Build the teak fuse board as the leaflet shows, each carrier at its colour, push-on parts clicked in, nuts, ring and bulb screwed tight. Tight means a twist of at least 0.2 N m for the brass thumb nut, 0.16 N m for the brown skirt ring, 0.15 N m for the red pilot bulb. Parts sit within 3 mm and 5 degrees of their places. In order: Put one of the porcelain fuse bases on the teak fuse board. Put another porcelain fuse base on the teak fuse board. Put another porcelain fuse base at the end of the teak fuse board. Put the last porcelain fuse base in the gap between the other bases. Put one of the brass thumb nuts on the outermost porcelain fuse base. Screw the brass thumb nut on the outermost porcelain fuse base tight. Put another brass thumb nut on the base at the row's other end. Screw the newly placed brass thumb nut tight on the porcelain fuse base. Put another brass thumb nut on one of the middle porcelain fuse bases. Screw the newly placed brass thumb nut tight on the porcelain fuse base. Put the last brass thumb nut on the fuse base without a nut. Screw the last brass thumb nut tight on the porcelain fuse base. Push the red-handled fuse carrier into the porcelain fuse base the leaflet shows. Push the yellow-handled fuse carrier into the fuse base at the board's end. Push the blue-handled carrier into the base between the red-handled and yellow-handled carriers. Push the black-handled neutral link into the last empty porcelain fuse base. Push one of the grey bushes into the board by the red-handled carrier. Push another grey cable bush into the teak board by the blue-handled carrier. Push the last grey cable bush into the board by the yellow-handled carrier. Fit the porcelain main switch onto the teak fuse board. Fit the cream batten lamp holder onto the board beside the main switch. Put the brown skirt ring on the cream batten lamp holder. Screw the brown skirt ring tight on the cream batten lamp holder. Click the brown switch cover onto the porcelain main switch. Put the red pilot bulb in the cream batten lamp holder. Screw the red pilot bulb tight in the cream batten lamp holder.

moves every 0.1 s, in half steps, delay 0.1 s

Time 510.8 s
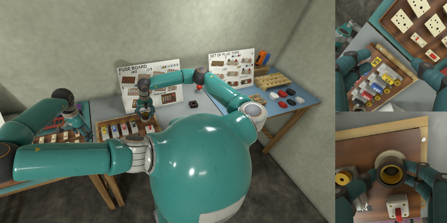C547 R475702423500600499600500506035t500473645i512526646m488524646e548631431 L406677366500600500412500547061t500540645i512461646m488462646e406602292

R500500504502614501500
R502500505502612501500
R502500505502614501500
R502500505502614501500
R503500503500612500500
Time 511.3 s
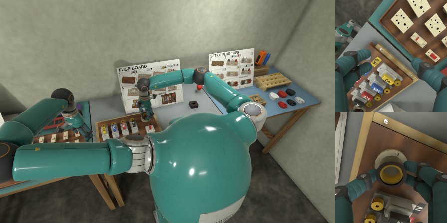C547 R475702423500600500564500423035t500473645i512526646m488524646e548630430 L406677366500600500412500547061t500540645i512461646m488462646e406602292

R503500503500614500500
R503500503502612501500
R504500501502614501500
R504500501500614500500
R504500501500604500500
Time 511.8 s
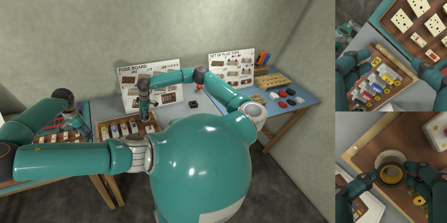C547 R475703423500600500466500406035t500473645i512526646m488524646e548629430 L406677366500600500412500547061t500540645i512461646m488462646e406602292

R504500500500566500500
hold
R503500499500504500500
hold
hold
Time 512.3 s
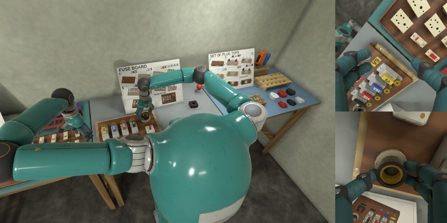C547 R475703423500600500424500434035t500473645i512526646m488524646e548629431 L406677366500600500412500547061t500540645i512461646m488462646e406602292

R503498499t500515495i500489497m500489497
R503498499501490498500t500505499i500496499m500496499
R502498501501450498500t500499500i500501500m500501500
R502496501501404498500t500498500i500502500m500502500
R502498501501382498500t500497500i500503500m500503500
R502500501500378500500t500496500i500504500m500504500
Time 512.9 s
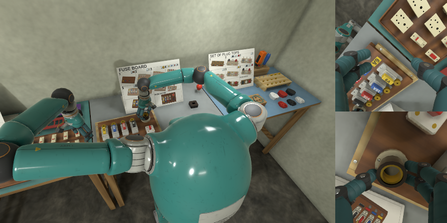C547 R475702424500600500462500407040t500471645i512529647m488527647e548629431 L406677366500600500412500547061t500540645i512461646m488462646e406602292

R502500501500378500500t500493500i500506500m500509500
R499500502501378498500t500495500m500507500
R498500499501380498500
R498500499500380500500m500501500
R500498500500378500500
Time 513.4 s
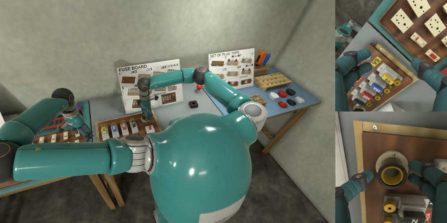C547 R475702423500600500567500426053t500464645i512534647m488535647e549630431 L406677366500600500412500547061t500540645i512461646m488462646e406602292

R500500500500378500500
R499500497501380498500
R499500497501378498500
R498500499500378500500
R500500500498380499500
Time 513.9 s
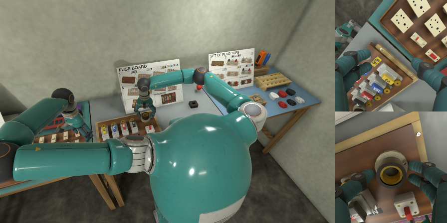C547 R475702423500600500598500517053t500464645i512535647m488535647e548631431 L406677366500600500412500547061t500540645i512461646m488462646e406602292

R502500501499380497500
R503500499501380498500
R501500498500378500500
R500500500500378500500
R502500501500378500500
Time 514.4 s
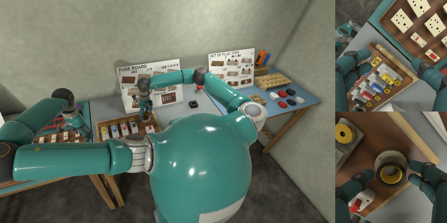C547 R475702423500600500528500596053t500464645i512535647m488535647e549631431 L406677366500600500412500547061t500540645i512461646m488462646e406602292

R502500501501378498500
R502500501501378498500
R500500500499380497500
R499500502498378499500
R500500500500386500500t500504500i500496500m500496500
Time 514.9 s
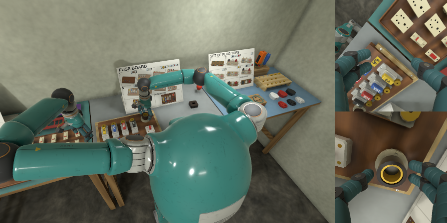C547 R475702423501600500419501558053t500464645i512535647m488535647e549632431 L406677366500600500412500547061t500540645i512461646m488462646e406602292

R502502501500428500500t500505500i500495500m500495500
R500502500500474500500t500505500i500495500m500495500
R500502500500496500500t500505500i500495500m500495500
Rt500505500i500495500m500495500
Rt500505500i500495500m500494500
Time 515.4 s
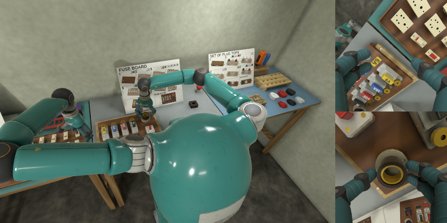C547 R475702423500600500402500519043t500470646i512530647m488530647e549632431 L406677366500600500412500547061t500540645i512461646m488462646e406602292

Rt500501500i500499500m500494500
R500500500500508500500t500506499i500496499m500495499
R500500500500550500500t500512496i500491497m500491497
R500500500500594500500t500518494i500487496m500487496
R500500500500618500500
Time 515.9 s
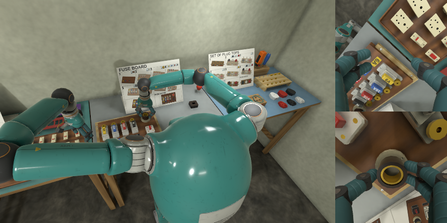C547 R475703423500600500409500542037t500472645i512527646m488527647e549632431 L406677366500600500412500547061t500540645i512461646m488462646e406602292

R500500500500622500500i500487497m500487496
R499500502501620503500
R499498502501622503500
R499498502500622500500
R499500502500622500500
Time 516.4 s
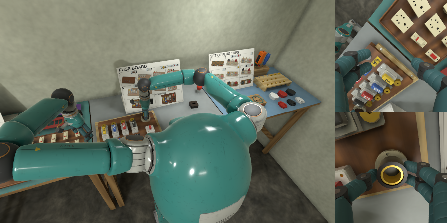C547 R475703423500600500498500600036t500472645i512526646m488526647e549632431 L406677366500600500412500547061t500540645i512461646m488462646e406602292

R499500502502622501500
R499498502501622503500
R499498504499620502500
R499500504500622500500
R500498504500622500500
